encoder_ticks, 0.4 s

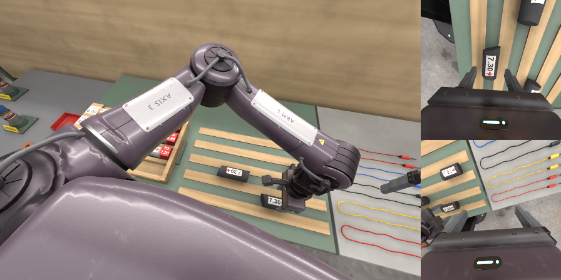R joints -16 127 11 117 -65 28 133, 408 -369 257, 0 0 -100, -1 -100 0, 110. L joints 92 -12 -109 88 -71 2 112, 341 -128 83, 0 0 -100, 98 21 0, 63. Torso joints 781. Base. Head 26 57. Camera 118 27 655, 49 24 -84, 43 -90 0
1867,3496,2177,3380,1306,2361,3559,110,3092,1912,811,3053,1242,2073,3326,63,781,0,0,2048,2341,2696

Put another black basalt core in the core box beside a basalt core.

1870,3498,2178,3379,1304,2365,3559,110,3057,1889,757,3014,1289,2055,3313,63,779,0,0,2048,2341,2696
